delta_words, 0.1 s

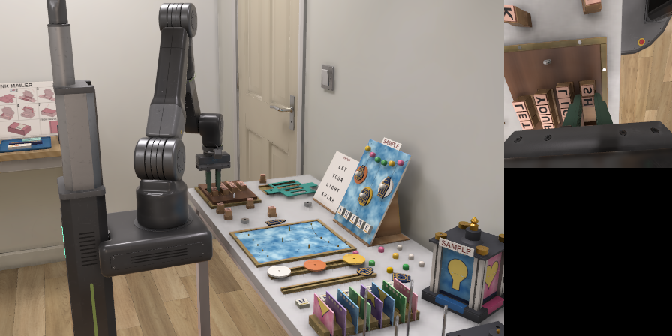R -136 611 1834, -1 100 0, -94 0 -35, 19. Base. Camera 653, 0 28 96, 100 1 0

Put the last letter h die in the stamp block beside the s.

R down 3 near 1 close 19 B500500500
